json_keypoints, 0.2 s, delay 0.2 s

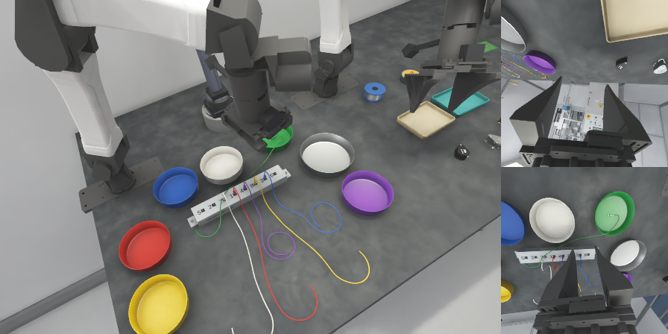R 187 -14 123, -10 13 -99, -22 96 15, 35. L 338 341 113, 46 -32 -83, 47 88 -8, 75. Camera 586 -179 539, -58 24 -78, 48 87 -9
{"right": {"points": [198.6, -28.9, 241.7, 192.8, -40.3, 119.2, 180.6, 12.8, 127.3]}, "left": {"points": [283.3, 379.8, 212.5, 360.7, 382.8, 109.3, 315.6, 299.5, 116.8]}}

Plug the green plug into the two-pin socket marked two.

{"right": {"points": [179.7, 31.6, 227.9, 188.7, 12.8, 106.6, 151.3, 53.0, 110.1]}}
